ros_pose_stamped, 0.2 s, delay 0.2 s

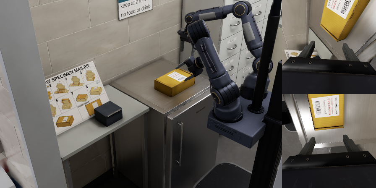R 536 -122 218, 1 9 -100, 100 -7 0, 80. L 430 71 174, 72 20 -67, -64 -19 -74, 80. Base. Camera -597 1487 1122, 59 -61 -53, -73 -69 -2
right_pose: {position: {x: 0.5359, y: -0.1217, z: 0.2181}, orientation: {x: -0.731, y: -0.681, z: -0.032, w: 0.029}}
right_gripper: {position: 0.0804}
left_pose: {position: {x: 0.4295, y: 0.0709, z: 0.1739}, orientation: {x: -0.730, y: 0.549, z: -0.248, w: 0.323}}
left_gripper: {position: 0.0798}
base: {forward: 0.0000, left: 0.0000, turn_left: 0.000}

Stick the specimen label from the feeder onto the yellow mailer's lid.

finished: true
